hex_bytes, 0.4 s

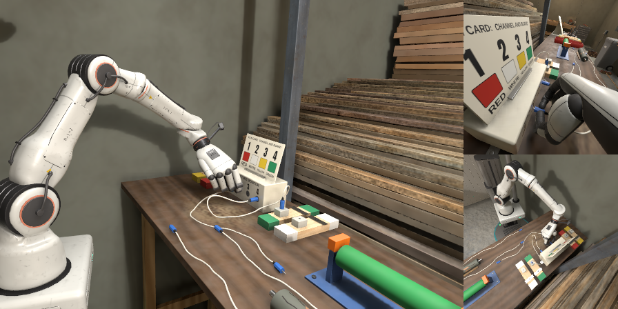R 27 410 1118, 35 91 20, 50 0 -87, 0, tips 24 52 155, 26 79 157, 9 64 89, -14 61 80, -31 59 72. Base. Camera 443, 1 24 97, 100 -5 0

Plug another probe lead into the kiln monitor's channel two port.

83A80280B800800800FFF800800800800800800800800800800800800800800800800800800
